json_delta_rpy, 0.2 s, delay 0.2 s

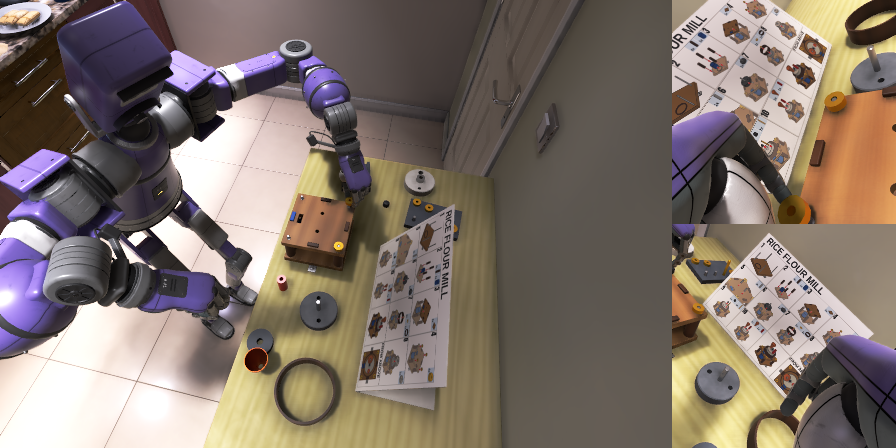R 458 -215 1163, 0 0 -100, 80 61 0, 28, tips 15 17 124, 15 76 125, 6 44 74, -10 40 66. L 510 246 992, 1 -2 -100, -84 54 -2, 10, tips 15 -28 124, 15 -63 125, 6 -44 65, -10 -42 58. Base. Camera 772 -305 1786, -27 48 -83, 86 50 1

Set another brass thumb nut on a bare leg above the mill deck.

{"left": {"position": {"x": 0.3, "y": -0.1, "z": -5.1}, "grip": 0.00}}
